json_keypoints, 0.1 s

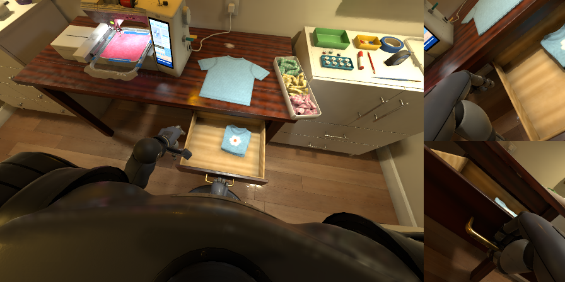R 224 8 33, 44 -1 -90, 90 2 44, 0, tips 15 46 122, 20 58 125, 4 56 125, -13 62 121, -28 60 109. L 325 196 234, 1 0 -100, -100 0 -1, 96, tips 15 12 123, 21 -106 124, 4 -106 125, -13 -107 122, -28 -104 102. Base. Camera 110 11 802, 41 8 -91, 19 -98 0
{"right": {"points": [171.0, 8.8, 140.8, 215.3, 7.8, 28.8, 233.2, 8.2, 37.7], "thumb": [14.7, 46.0, 122.3], "index": [19.7, 57.6, 124.5], "middle": [4.3, 56.5, 124.8], "ring": [-12.8, 61.6, 120.9], "little": [-28.3, 59.8, 108.9]}, "left": {"points": [323.6, 195.7, 353.9, 267.1, 196.0, 233.2, 383.1, 196.0, 234.7], "thumb": [15.0, 12.0, 123.1], "index": [21.0, -105.6, 124.2], "middle": [4.0, -106.2, 125.3], "ring": [-12.6, -106.9, 121.5], "little": [-28.2, -104.4, 102.2]}, "base": [0.0, 0.0, 0.000]}

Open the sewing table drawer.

{"right": {"points": [169.7, 8.9, 142.2, 214.1, 9.4, 30.3, 232.0, 9.6, 39.1], "thumb": [14.6, 44.3, 122.4], "index": [19.0, 59.1, 124.5], "middle": [4.3, 58.5, 124.8], "ring": [-12.8, 63.6, 120.9], "little": [-28.4, 62.2, 108.9]}, "left": {"points": [323.0, 195.6, 354.1, 266.7, 195.9, 233.4, 382.6, 195.9, 234.9], "index": [21.1, -105.7, 124.2]}, "base": [-0.1, 0.0, 0.000]}
